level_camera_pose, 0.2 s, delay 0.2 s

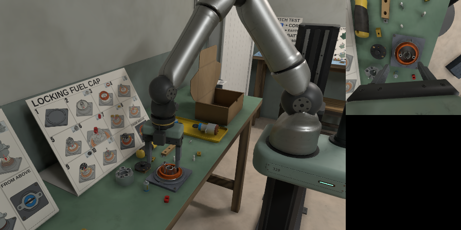R -25 456 690, 0 100 0, 96 0 -27, 78. Base. Camera 1327, 0 40 91, 100 -1 0
R494614422500600500596500473078 B500500500

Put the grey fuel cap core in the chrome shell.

R485616414500600500598500520029
